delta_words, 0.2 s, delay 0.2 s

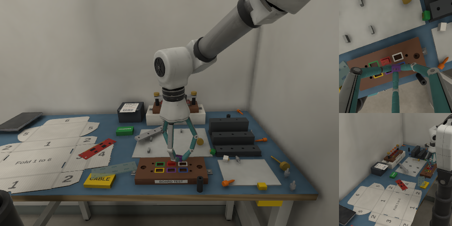R 12 373 487, 3 100 3, 64 0 -77, 12, tips 0 -15 199, 15 10 199, -3 2 195. Base. Camera 435, -2 41 91, 100 4 0

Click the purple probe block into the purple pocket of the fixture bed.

R left 21 down 12 near 12 ccw 18 tipright 1 close 12t500510497i490486495m501500500 B500500500
